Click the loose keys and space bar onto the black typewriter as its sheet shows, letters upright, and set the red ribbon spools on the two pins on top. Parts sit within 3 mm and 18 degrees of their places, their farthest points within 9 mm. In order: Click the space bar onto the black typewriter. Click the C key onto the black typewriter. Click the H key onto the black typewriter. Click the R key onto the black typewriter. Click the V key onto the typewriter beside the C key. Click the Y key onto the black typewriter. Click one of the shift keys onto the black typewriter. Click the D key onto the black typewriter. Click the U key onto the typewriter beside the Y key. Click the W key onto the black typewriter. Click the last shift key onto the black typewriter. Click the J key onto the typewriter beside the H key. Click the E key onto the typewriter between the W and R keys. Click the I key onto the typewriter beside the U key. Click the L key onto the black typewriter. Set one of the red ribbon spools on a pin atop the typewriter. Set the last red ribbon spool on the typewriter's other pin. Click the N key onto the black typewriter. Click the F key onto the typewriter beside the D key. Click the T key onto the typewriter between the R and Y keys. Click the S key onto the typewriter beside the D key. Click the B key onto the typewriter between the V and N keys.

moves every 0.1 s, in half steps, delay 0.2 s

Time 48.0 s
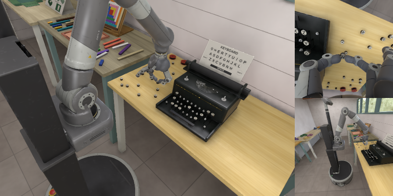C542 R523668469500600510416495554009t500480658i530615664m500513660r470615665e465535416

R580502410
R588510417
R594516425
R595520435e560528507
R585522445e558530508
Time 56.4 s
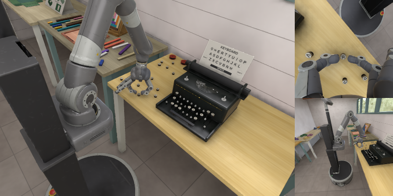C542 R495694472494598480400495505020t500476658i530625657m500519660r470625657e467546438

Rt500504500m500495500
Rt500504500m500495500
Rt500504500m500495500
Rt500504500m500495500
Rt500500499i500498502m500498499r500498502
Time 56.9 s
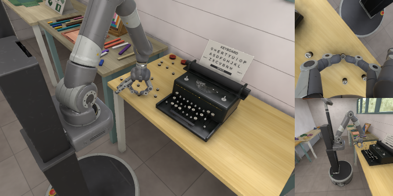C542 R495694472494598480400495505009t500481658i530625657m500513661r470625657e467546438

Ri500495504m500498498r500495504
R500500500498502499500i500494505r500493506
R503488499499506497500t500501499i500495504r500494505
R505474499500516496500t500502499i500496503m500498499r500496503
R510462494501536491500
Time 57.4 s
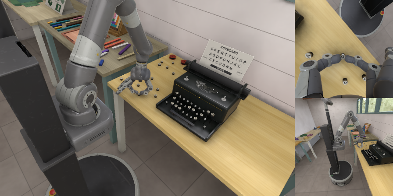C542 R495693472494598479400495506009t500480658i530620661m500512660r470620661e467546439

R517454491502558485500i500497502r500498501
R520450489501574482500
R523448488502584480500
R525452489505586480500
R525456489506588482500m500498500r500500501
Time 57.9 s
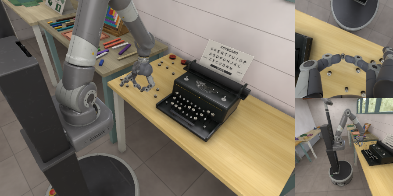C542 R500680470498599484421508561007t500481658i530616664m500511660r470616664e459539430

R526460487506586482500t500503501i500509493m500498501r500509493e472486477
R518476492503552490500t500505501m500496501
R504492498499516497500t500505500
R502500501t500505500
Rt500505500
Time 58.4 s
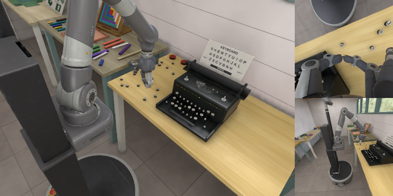C542 R505672467501599488469512594000t500485658i530624658m500508660r470624658e454535424

R498500499500502500500t500496500m500508500
R500506496502512497500t500486501m500516499
R500514493504524493500t500483500m500519499
R498520492504544489500
R499526490506560485500
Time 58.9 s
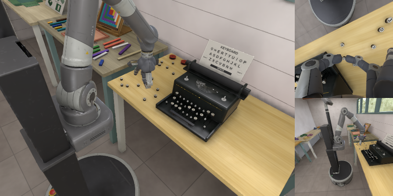C542 R505673467502599488475512596014t500480659i530624657m500517660r470624657e454535425

R500530488511572485500
R499532486512576484500
R499530486512570484500t500499500
R498530487511558488500
R499530490509542492500
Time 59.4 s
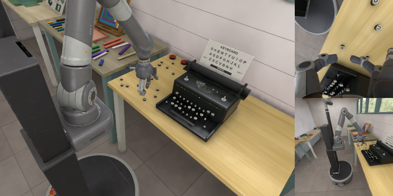C542 R505681464510599493538503593034t500470658i530624657m500528660r470624657e451536427

R501528494506528494500
R499520497
R498512499501502498500
hold
R500502500500500500500
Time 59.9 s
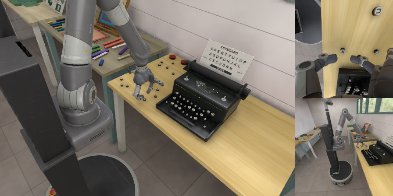C542 R505688462514599495563495578035t500470658i530624657m500528660r470624657e450538432

hold
hold
hold
R498506499t500506500m500495500
R497516501
R499522502502502501500m500495500
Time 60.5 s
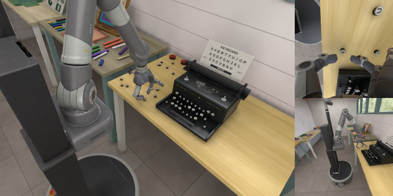C542 R505688462514599495563495578035t500470658i530624657m500528660r470624657e450538433

R499520502t500503500m500495500
R500516500t500502500m500495500
R500510500t500502500m500495500
R500504500t500503499m500495500
Rt500504499m500495500
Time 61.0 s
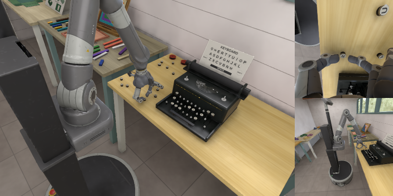C542 R505694462514599496564494577021t500476658i530624657m500520660r470624657e452541437

R500500500t500504499m500495500
Rt500504500m500495500
Rt500504500m500495500
Rt500504500m500495500
Rt500500499i500498502m500498499r500498502
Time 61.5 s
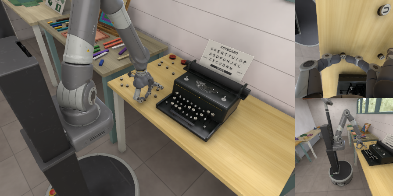C542 R505694462514599496564494577010t500480658i530624657m500513660r470624657e452541437

Ri500495504m500498498r500495504
R500500500i500494505r500494505
R502488497499498502500r500494505
R506472490499492502500t500502499i500496503m500498499e490486478
R521456468499478502500
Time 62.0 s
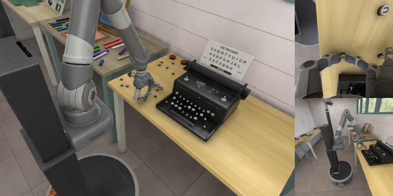C542 R505694462514599496563495577009t500480658i530620661m500512660r470620661e452540436

R536448449498462503500
R549454438500452504500i500498501r500498501
R553462436500446504500
R556468442498444503500
R558474452499444502500
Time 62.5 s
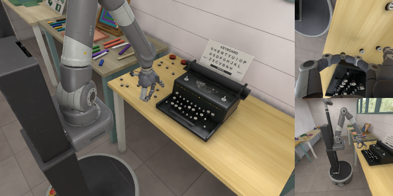C542 R513682451512599500536496593009t500480658i530615664m500512660r470616664e456533418

R560478461501444503500
R562480469501442503500
R568480479500440500500
R573482486501440498500
R583480497501438498500
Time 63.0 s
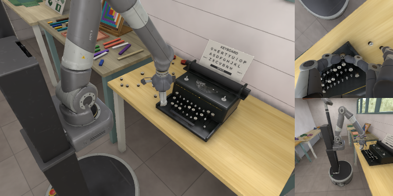C542 R528675440508600505487496599009t500480658i530615664m500512660r470615664e462533411

R590480508504434498500
R586484515504438498500
R578488517504446498500
R562498517505458496500
R545510514502470497500
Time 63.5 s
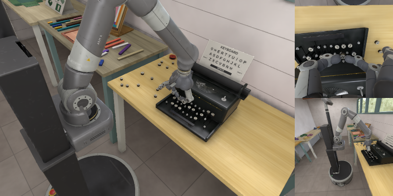C542 R551670440504599511434495575009t500480658i530615664m500512660r470615664e476537410

R525514510502484497500
R510512503e509508508
R502506501
hold
R500500500500498500500
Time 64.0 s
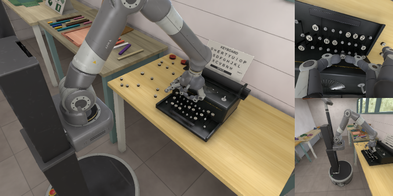C542 R561672443503599514417495556009t500480658i530615664m500512660r470615664e485542411

hold
hold
R501504503500496500500
R501510503500494500500
R501510503500494500500
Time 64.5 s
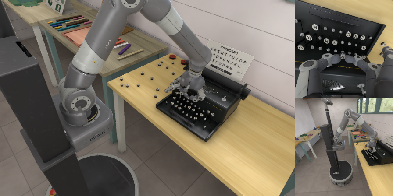C542 R561672444503599514417495555009t500480658i530615664m500512660r470615664e485542411

R501510503500494500500
R502510501
R502512501
R499512502
R499514502
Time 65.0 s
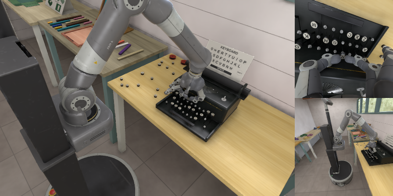C542 R562675444503599514414495551009t500480658i530615664m500512660r470615664e488544412

R500514500
R500514500
hold
hold
R498504499
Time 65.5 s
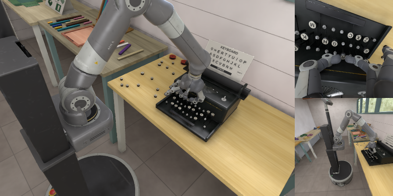C542 R562677444503599515414495551010t500480657i530615664m500513659r470615664e488544412

R498498499
R498496499
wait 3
Rt500501500m500499500
R499496502t500500499m500499500
R496484502t500498500m500502500
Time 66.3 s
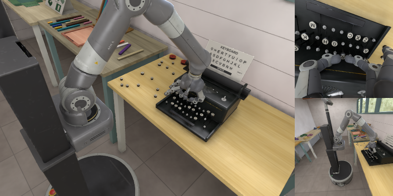C542 R562677444503599515414495551009t500480658i530615664m500513660r470615664e488544412

R490470506t500497500m500504500
R467456520500506500500t500496500m500505500
R441452538499514502500t500492500i500503498m500511500r500503498
R419464552497534505500t500492500i500506496m500512500r500506495
R409482558498556508500i500507495r500507494
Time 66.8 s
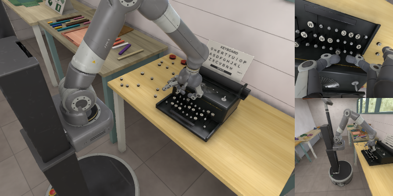C542 R557669447503599515416495554016t500477658i530615664m500516660r470615664e483541411

R420500551497568510500t500497500i500506495r500506495
R438512540497574510500r500504497
R450524534498578511500
R455532530499582509500r500501499
R457536526498584508500i500501499e483508541
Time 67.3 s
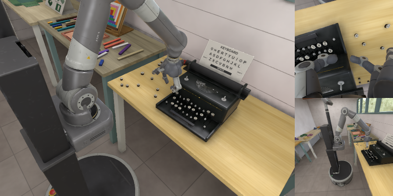C542 R534668462503599510468491594034t500470657i530624658m500527660r470624657e467536416

R460540525498584508500e484512548
R463546525499582506500
R470548520498574503500
R474546517498564503500
R479540513499548502500
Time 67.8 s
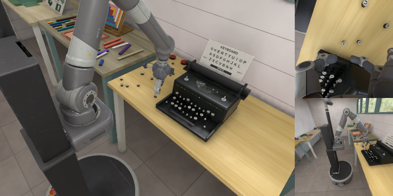C542 R525679468503600506538493592035t500470658i530624657m500528660r470624657e464538426

R487534506500532500500
R494522503500518500500
R497514501
hold
R500502500
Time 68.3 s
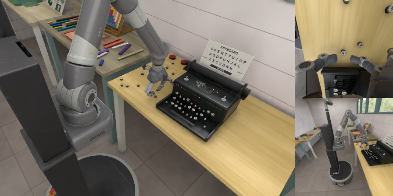C542 R521688470503600504568495573035t500470658i530624657m500528660r470624657e463543436

hold
hold
hold
R501506498t500505500m500495500
R503514499
R503522499500502500500t500505500m500495500
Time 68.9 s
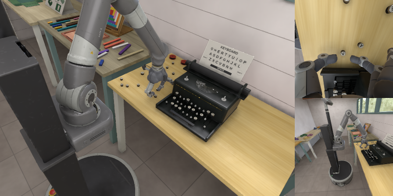C542 R521689470504600504567495574033t500470658i530624657m500527660r470624657e464543437

R500522500m500495500
R500516500t500503500m500495500
R500510500m500495500
Rt500503500m500495500
Rt500504500m500495500
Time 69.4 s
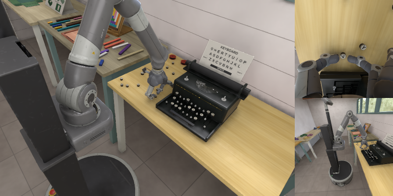C542 R521694470504600504568495573019t500476658i530624657m500519660r470624657e466546439

R500500500t500504500m500495500
Rt500504500m500495500
Rt500504500m500495500
Rt500500499m500499500
Rt500500499i500497503m500498499r500498502
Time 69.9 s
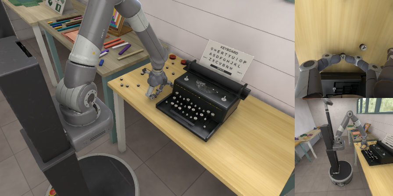C542 R521694470504600504568495573009t500480658i530624657m500513661r470624657e466546439

Ri500496504m500498498r500497503
R500498500t500502499i500495505m500497498r500496503
R500486500i500494505r500495504
R500470500i500497502m500498499r500495504
R499442497
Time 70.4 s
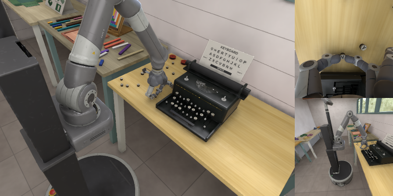C542 R521694470504600504568495573009t500479658i530621661m500512660r470621660e466546439

R500416496i500498501r500497503
R500394488
R499384481
R499384465499502502500
R502396445499506502500
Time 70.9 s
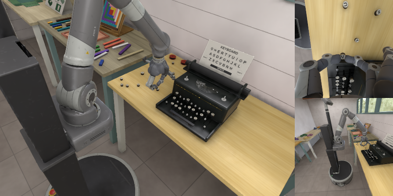C542 R521669468504600504568494573009t500480658i530616664m500512660r470616664e456535423

R509428417499516502500
R519462395499528502500
R535492395498548503500
R549508408496566502500
R558522432496578502500
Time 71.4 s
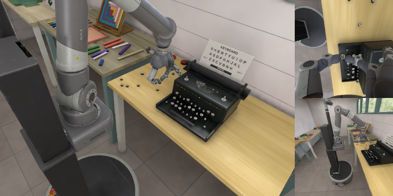C542 R524652448504600505579494561009t500480658i530616664m500512660r470616664e450529404

R561532450496586502500e535516564
R562540464497588501500e541524581
R560546477498586499500
R559552481499586497500
R558556483498584496500
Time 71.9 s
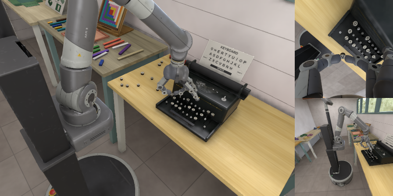C542 R540660433503600500599497487009t500480658i530616664m500512660r470616664e458533414

R551554488498572496500
R542550492499560497500
R529542494500544496500
R518536497500528496500
R509522501501514498500
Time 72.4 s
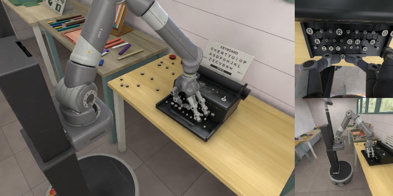C542 R553675429502600496567495426009t500480658i530616664m500512660r470616664e472545435

R504514500500506500500
hold
hold
hold
hold
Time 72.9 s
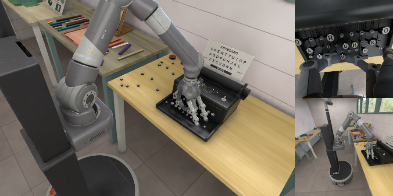C542 R555679429503600496559495420009t500480658i530616664m500512660r470616664e476550439

hold
R500504500
R502508501501502498500
R501510503
R499508502
R500508500
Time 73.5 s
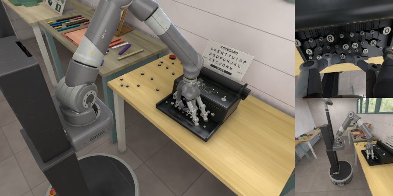C542 R556681429504600496559495419009t500480658i530616664m500512660r470616664e476550440

R500508500
hold
R500502500
hold
hold
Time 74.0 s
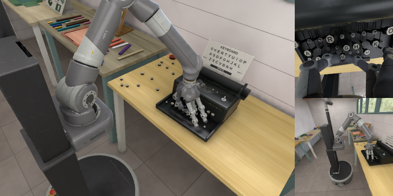C542 R555682429504600496559495419009t500480658i530616664m500512660r470616664e477551440

hold
Rt500501500m500499500
R500498500t500499500m500501500
R500496500t500497500m500502500
R500496500m500503500
Rt500499500i500504497m500505500r500504497
Rt500502500i500506495r500506495
